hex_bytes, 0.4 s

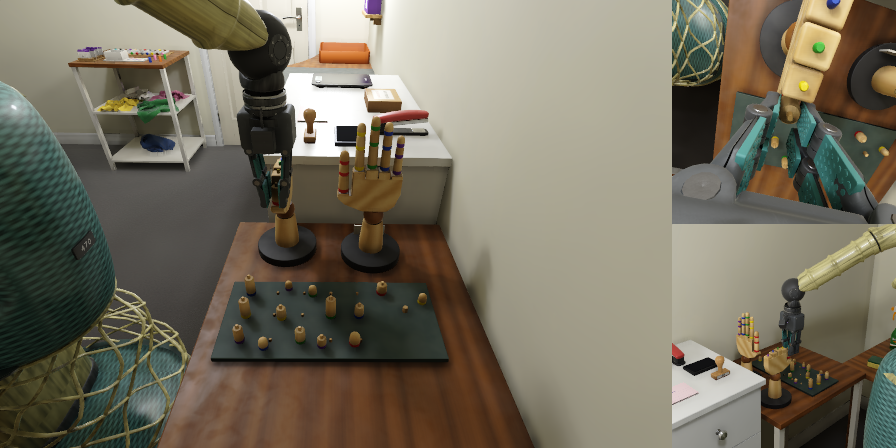R -101 313 528, 1 100 1, 100 -1 -3, 18. Base. Camera 506, 1 58 81, 100 -2 0

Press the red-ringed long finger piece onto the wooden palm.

8017FC7FE8027FE7FEBEF800800800
